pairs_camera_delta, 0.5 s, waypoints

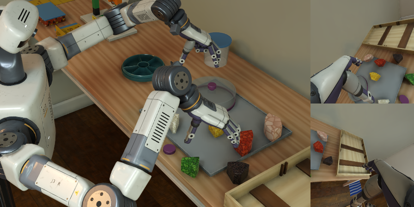R 143 90 1262, 1 81 59, 100 -4 4, 96, tips 15 -12 123, 21 106 124, 4 106 125, -13 107 122, -28 104 102. L 138 -128 1567, 0 81 59, -100 4 -4, 96, tips 15 12 123, 23 -106 124, 6 -106 125, -10 -40 66, -21 -39 60. Base. Camera 1156, -1 -81 -59

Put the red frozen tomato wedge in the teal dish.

R: position x=+0 y=+1 z=-1 | L: position x=+0 y=+0 z=-1 rotation rx=+0.0 ry=+0.1 rz=-0.1 thumb thumb_x=+0 thumb_y=+0 thumb_z=+0 index index_x=-1 index_y=+0 index_z=+0 middle middle_x=+0 middle_y=+0 middle_z=+0 ring ring_x=+0 ring_y=+0 ring_z=+0 little little_x=+1 little_y=+1 little_z=+1 | base forward=+67 left=+41 turn_left=-8.4
